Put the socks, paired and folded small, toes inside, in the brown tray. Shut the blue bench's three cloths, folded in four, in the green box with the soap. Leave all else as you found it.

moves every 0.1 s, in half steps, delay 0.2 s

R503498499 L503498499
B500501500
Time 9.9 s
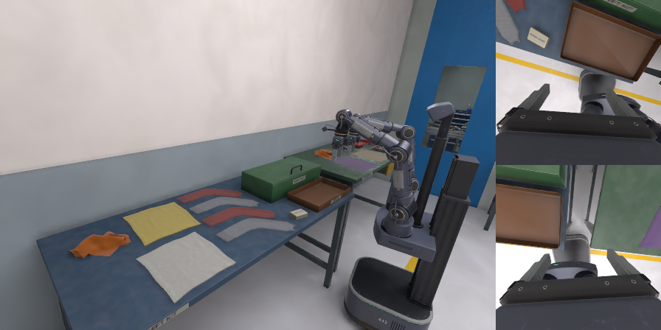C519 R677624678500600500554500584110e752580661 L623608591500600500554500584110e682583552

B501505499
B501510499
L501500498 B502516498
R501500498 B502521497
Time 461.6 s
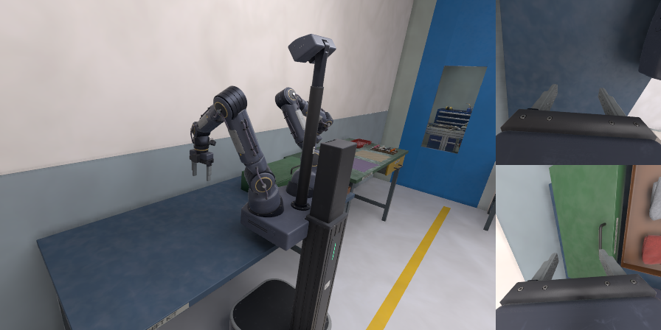C519 R588610653460582541558557442080e547532596 L448625538500600500582500443080e483529479

hold
B494500500
B483500500
B471500500
B460500500
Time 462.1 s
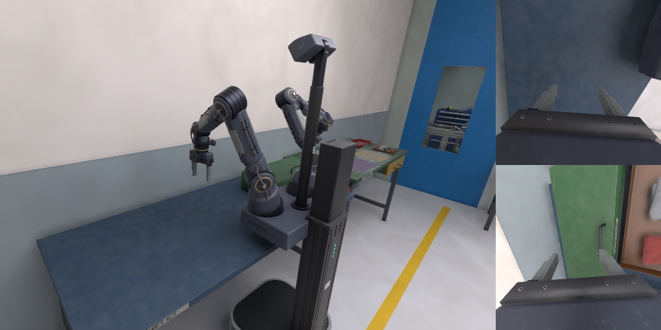C519 R589610652460582540558557442080e548532596 L448625538500600500582500443080e483529478

B449500500
B441500500
B436500500
B432500500
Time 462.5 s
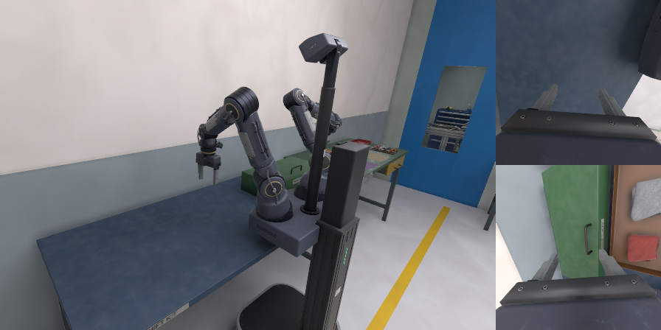C519 R600610641460582541558557442080e559532585 L459625527500600500582500443080e495529467

B430500500
B431500500
B437500500
B442500500
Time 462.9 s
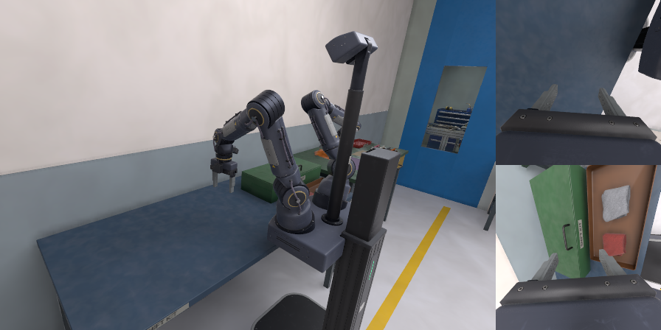C519 R619610622460582541558557442080e579532565 L479625507500600500582500443080e514529448

B450500500
B459500500
B471500500
B483500500
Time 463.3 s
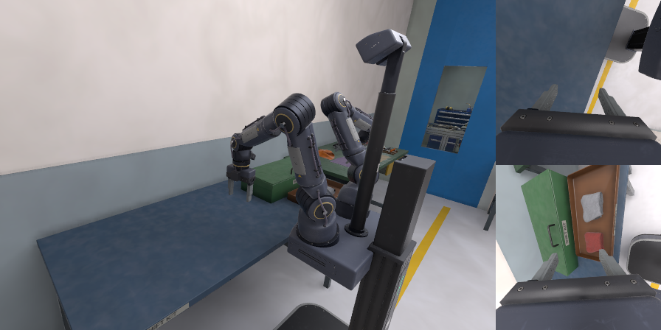C519 R637610604460582541558557442080e596532549 L496624490500600500582500443080e531529431

hold
hold
L499500502
hold
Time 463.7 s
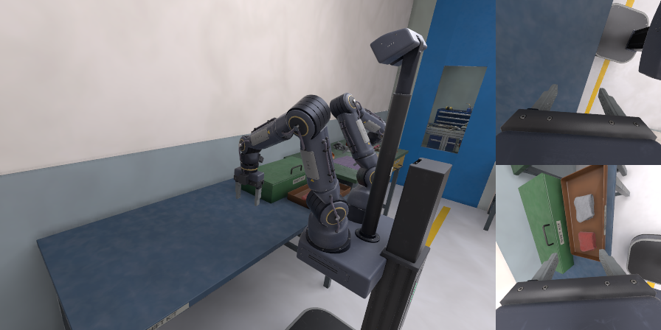C519 R643609598459582541558557442080e602532543 L502624484500600500582500443080e537529425

hold
hold
hold
hold
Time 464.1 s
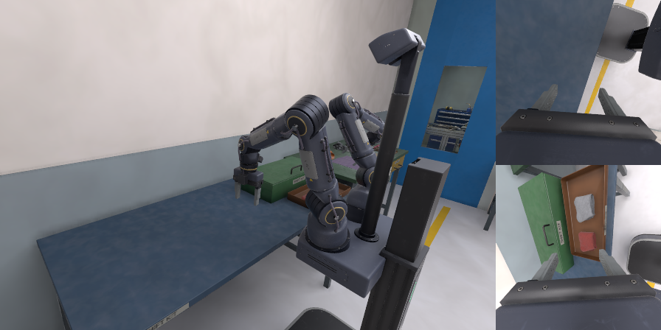C519 R642610599460582541558557442080e601532543 L502625485500600500582500443080e537529425

hold
hold
hold
hold
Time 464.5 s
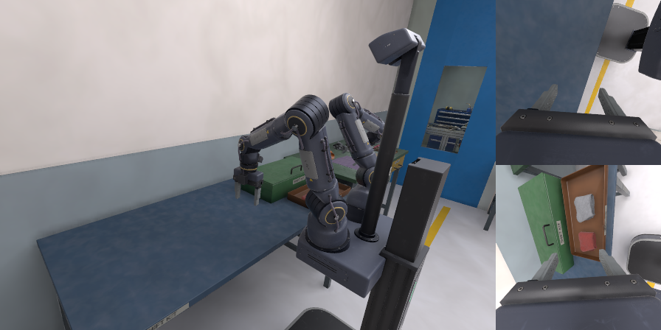C519 R642610599460582541558557442080e601532543 L502625485500600500582500443080e537529425

hold
hold
hold
hold
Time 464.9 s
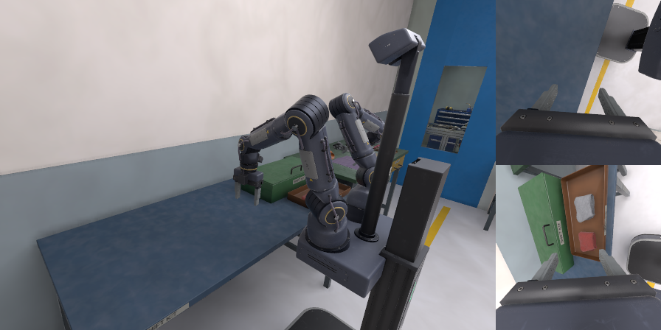C519 R642610599460582541558557442080e601532543 L502625485500600500582500443080e537529425

done
